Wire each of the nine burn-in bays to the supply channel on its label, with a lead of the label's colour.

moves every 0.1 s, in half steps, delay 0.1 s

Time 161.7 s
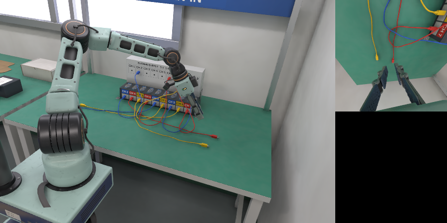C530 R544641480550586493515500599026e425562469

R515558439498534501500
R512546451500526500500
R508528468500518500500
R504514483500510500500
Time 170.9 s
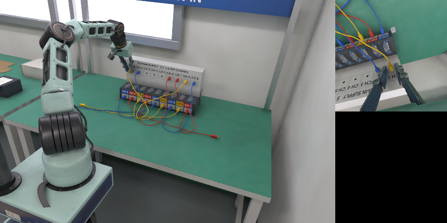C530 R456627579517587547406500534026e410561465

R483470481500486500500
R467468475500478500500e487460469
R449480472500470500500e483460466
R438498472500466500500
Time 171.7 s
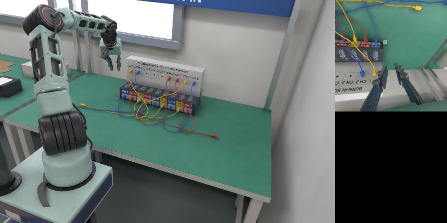C530 R434623568496586550400501492026e406545452

R432524473498464501500
R432530475498464501500e500490489
R432532473500464500500
R432532473500464500500
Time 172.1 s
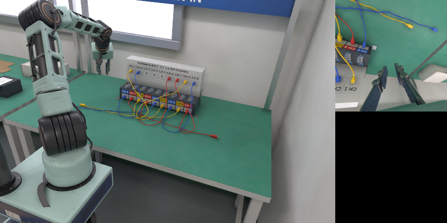C530 R419629562483587547406501465026e406542449

R432532473500464500500
R432532473498464501500
R434532474498464501500
R432532475500464500500e496508506
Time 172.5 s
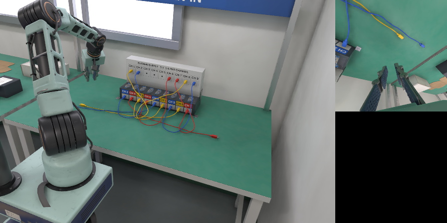C530 R404636556471587540419500441026e407541449

R430534474500464500500e492512508
R428534474498464501500e494514511
R431532476498462501500e495516513
R432532475500462500500e492516512
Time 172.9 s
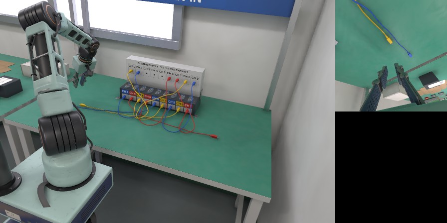C530 R389643551461587530438500421026e405544451

R432532473500464500500e490518513
R430532474500464500500e488522514
R436530478500468500500e488524514
R446526482500472500500e488522514
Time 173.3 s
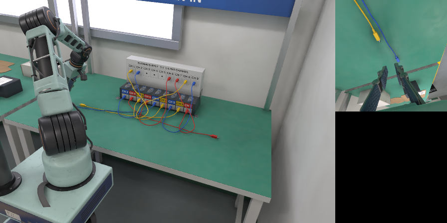C530 R374651546455587519461500408026e403549454

R461516486500480500500
R474510490501488502500
R487506495501494502500
hold
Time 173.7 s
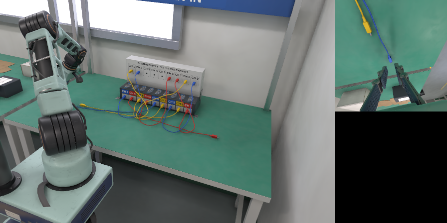C530 R368653543453587515471500404026e402551455

hold
R500500500
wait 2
R498506501500498500500
R498514501
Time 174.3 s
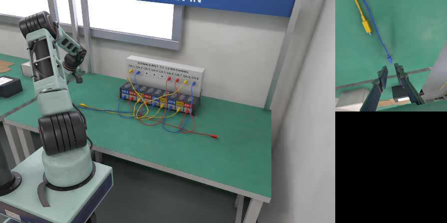C530 R368654543452587514472500404026e402551456

R496528502
R496536502
R496536502500498500500
R499530503
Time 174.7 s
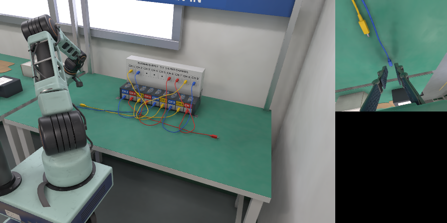C530 R367661543452587514473500404026e401555458

R499522503
R500518500
hold
hold
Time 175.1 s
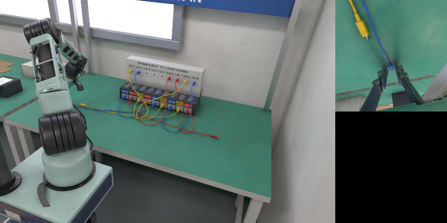C530 R367665544452587513473500404026e401557460

hold
R499500498499500498474
hold
R498500501500500500500
hold
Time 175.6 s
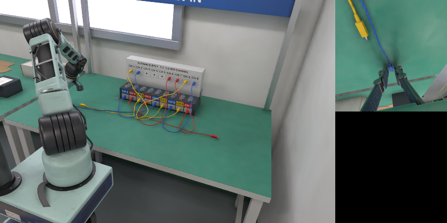C530 R367664544453587513473500404012e401557459

R500500500
hold
hold
hold
R504488498500504500500
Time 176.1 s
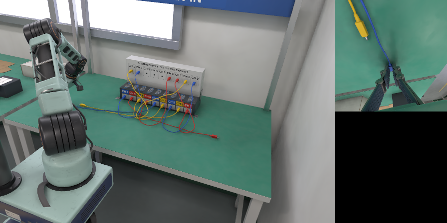C530 R367664544453587513473500404011e401557459

R507474497500510500500
R514456496500520500500e494466470
R522444495500526500500e493456459
R543442499500528500500
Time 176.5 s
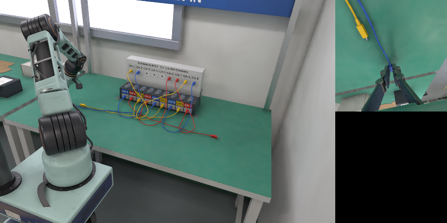C530 R369658543454587519463500407011e401549453

R565446505498532501500
R583450510498534501500
R590452511500534500500
R594452512499536498500e516470476
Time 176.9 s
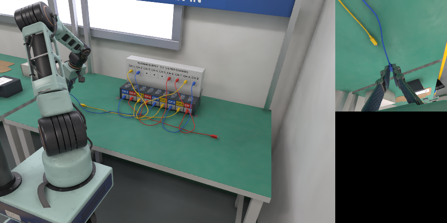C530 R384646544460587529441500419011e405540447

R597452513499536498500e512474477
R594454512500536500500e513476479
R592454512500536500500e514480481
R595450513500536500500e513484484
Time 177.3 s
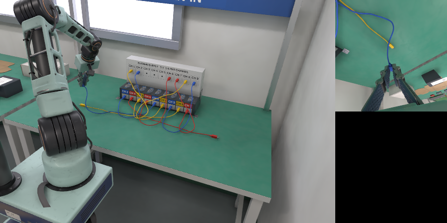C530 R405635547469587539421500438011e409535442

R593454514500536500500
R598460514499538498500
R598468514499538498500
R598480514500538500500
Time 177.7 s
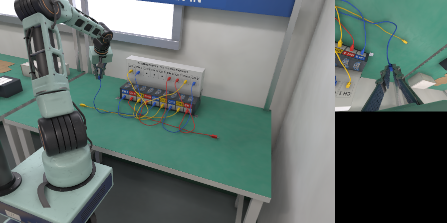C530 R426626550481587546407500462011e411533441

R600490515500538500500e503510516
R603496516502538499500e499516522
R599498516502538499500
R602498515500540500500
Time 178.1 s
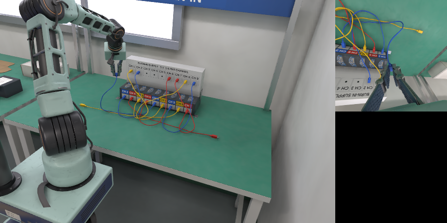C530 R448623553495587550401500490011e412536445

R599500516500538500500
R579506521499534498500
R559508527501530497500
R540516537502528499500e492548543
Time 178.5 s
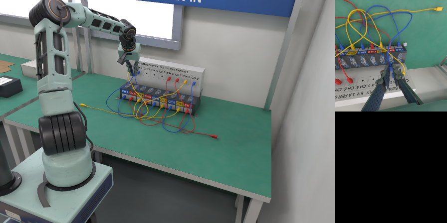C530 R467624557508587549402500517011e414542453

R526522545500524500500
R515520539500518500500
R511512526502512499500
R505504511502506499500
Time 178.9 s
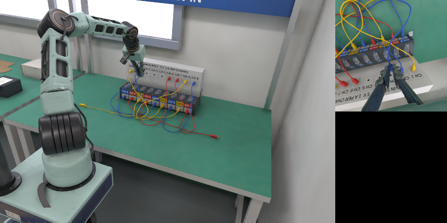C530 R473628566517587547406500534011e413552461

R500500504
hold
R500500500
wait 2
R510502502
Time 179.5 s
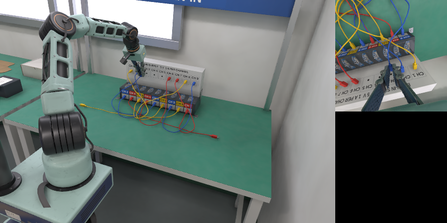C530 R473628566517587547406500535011e413552461

R519500505
R518500507
R508500509
R506500513
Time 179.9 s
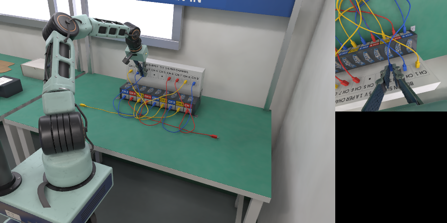C530 R476628567517587546406500535011e416554463

R507500517
R508500518
R508500523
R509498526
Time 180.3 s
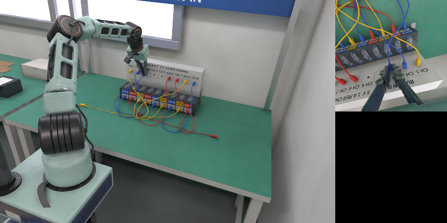C530 R477628570517587546406500535011e419557465

R511498530
R510500528
R507500521
R503500512
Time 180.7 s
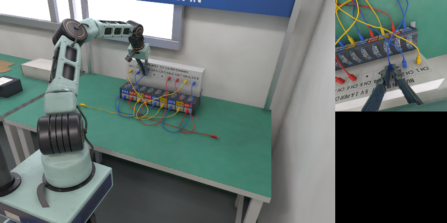C530 R477628572516588544406500535011e421559467

R501500502
R499500498
R499498498
R499498498
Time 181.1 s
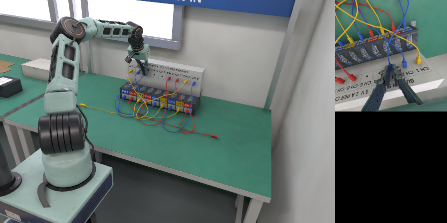C530 R477628572517587546406500535011e419557465

hold
hold
R499498498500502500515
hold
hold
